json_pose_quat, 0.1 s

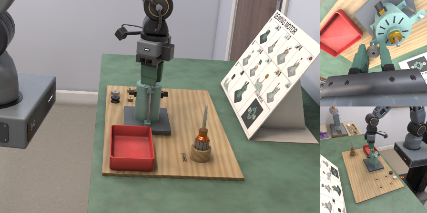R 453 50 955, 0 0 -100, 32 95 0, 25. Base. Camera 505 -1205 1409, -2 92 -39, 99 5 8
{"arm": {"position": [0.453, 0.050, 0.955], "rotation": [0.001, 0.164, 0.987, -0.001], "gripper": 0.025}, "base": [0.000, 0.000, 0.000]}

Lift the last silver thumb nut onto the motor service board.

{"arm": {"position": [0.447, 0.064, 0.987], "rotation": [0.000, 0.259, 0.966, -0.001], "gripper": 0.020}}
